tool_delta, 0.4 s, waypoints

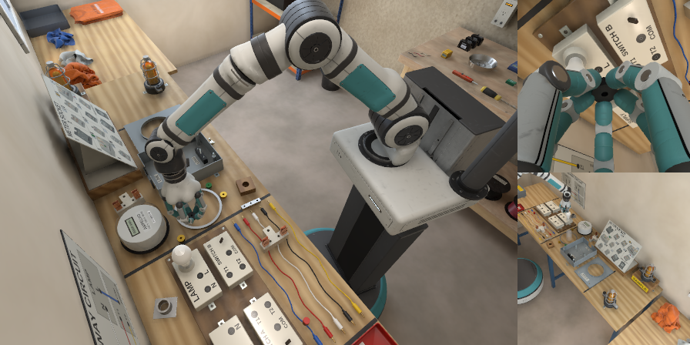R -195 772 457, 12 97 -19, 59 -22 -77, 20, tips 0 -18 146, 17 -6 146, 11 15 146, -11 15 147, -16 -6 146. Base. Camera 1889, 0 78 62, 100 0 0

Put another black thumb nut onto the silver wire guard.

R526469504500500506485t500511494i487506493m490487491r510487491l514504492 B500500500
